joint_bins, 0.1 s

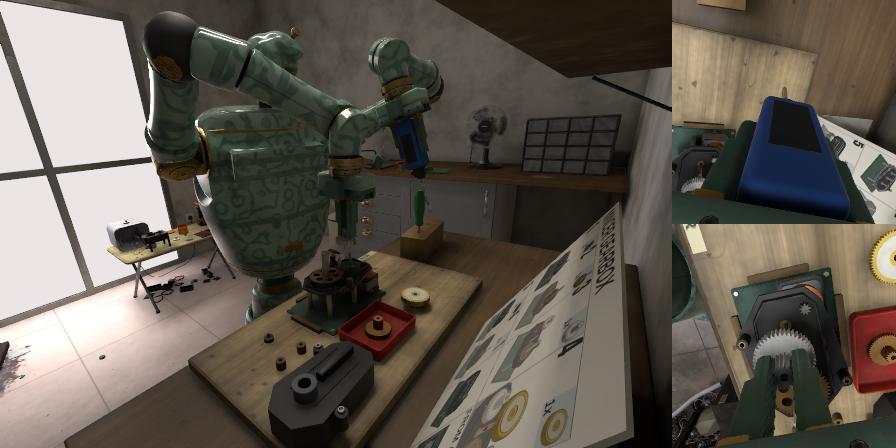R joints 134 8 -123 102 145 -72 172, 421 -17 176, -2 -1 -100, 98 21 -2, 14. L joints 132 44 -93 119 142 -117 35, 433 180 320, 29 7 -95, 93 19 30, 42. Torso joints 311. Base. Camera 893 -401 390, -76 57 -31, 62 79 -6

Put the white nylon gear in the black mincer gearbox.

126 126 127 127 126 130 129 0 128 128 128 128 128 128 128 74 128 128 128 128
